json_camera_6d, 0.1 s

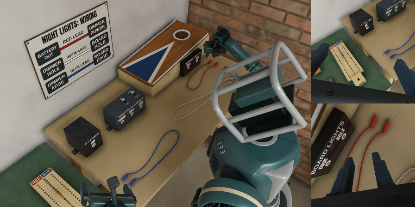R 293 -258 1593, -7 27 96, 100 -1 7, 30. L -142 238 842, -32 -22 92, 92 15 36, 110. Base. Camera 1088, 0 -70 -71
{"right": {"position": [0.293, -0.258, 1.593], "rotation": [-0.027, -0.963, 0.266, 0.997, -0.008, 0.073], "gripper": 0.030}, "left": {"position": [-0.142, 0.238, 0.842], "rotation": [0.218, -0.964, -0.154, 0.922, 0.152, 0.356], "gripper": 0.110}, "base": [0.000, 0.000, 0.000]}

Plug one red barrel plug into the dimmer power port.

{"right": {"position": [0.316, -0.270, 1.645], "rotation": [0.217, -0.935, 0.281, 0.972, 0.179, -0.153], "gripper": 0.030}, "left": {"position": [-0.142, 0.238, 0.842], "rotation": [0.218, -0.964, -0.154, 0.922, 0.151, 0.355], "gripper": 0.110}, "base": [0.000, 0.000, 0.000]}
